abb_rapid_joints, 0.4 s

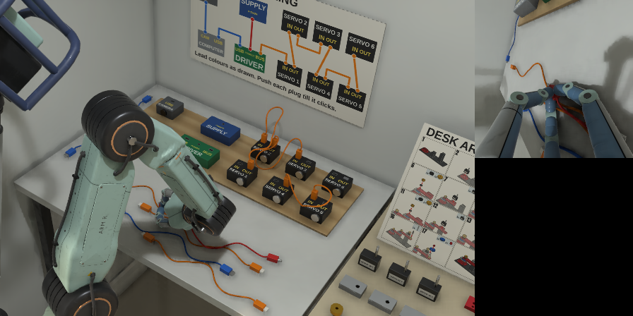R joints 23 1 140 73 64 29, 340 75 12, 28 76 -59, -19 -56 -81, 6, tips 0 -9 146, 12 1 145, -11 0 144. Torso joints 56. Base. Camera -564 -673 1152, 66 40 -64, 56 -83 5
MoveAbsJ [23.2,0.6,139.6,72.7,63.8,29.2], vmax, fine, tool0;
g_MoveTo 5.5;
Set_thumb [0.0,-8.9,145.5];
Set_index [12.0,1.0,145.0];
Set_middle [-11.4,0.2,144.3];
Set_torso [56.0];
Set_base [0.0,0.0,0.0];

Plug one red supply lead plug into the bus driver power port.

MoveAbsJ [22.9,0.8,139.7,72.9,63.3,29.0], vmax, fine, tool0;
g_MoveTo 27.7;
Set_thumb [0.0,-18.5,142.6];
Set_index [-21.1,-10.6,120.2];
Set_middle [20.5,-8.8,120.9];
